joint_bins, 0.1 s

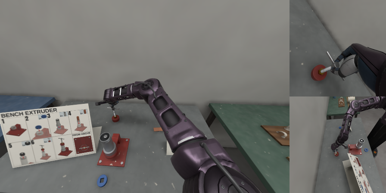R joints 96 23 -122 63 70 -49 75, 677 -166 129, 0 0 -100, 95 -32 0, 5, tips 13 26 104, 14 51 105, 6 37 57, -8 34 52, -18 33 46. Torso joints 639. Base. Camera 124 -53 615, 65 -47 -60, -58 -81 0

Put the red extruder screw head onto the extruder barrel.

135 132 128 136 131 128 121 0 128 128 128 128 128 128 128 128 128 128 128 128 128 128 128 127 128 128 128
